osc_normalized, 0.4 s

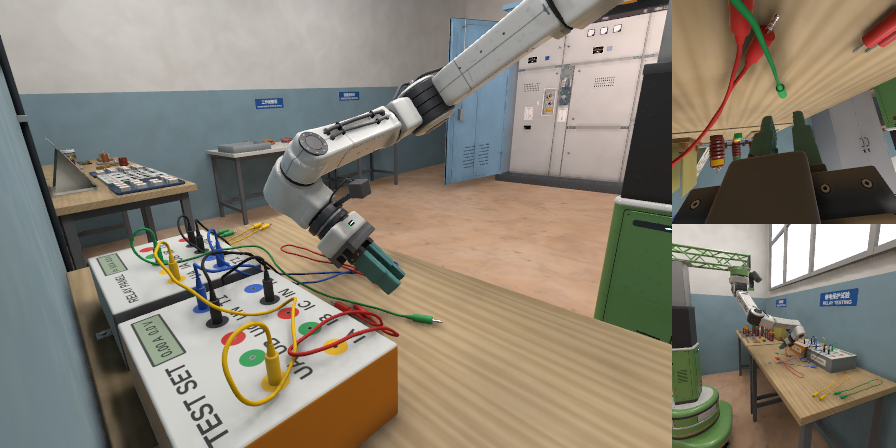R 649 -150 70, -41 63 -66, -84 -55 0, 22. Base. Camera 999 238 335, -52 -80 -31, -83 56 -6

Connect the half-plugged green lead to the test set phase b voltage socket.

[-0.016, 0.028, -0.038, 0.006, 0.007, 0.004, 0.54, 0.000, 0.000, 0.000]
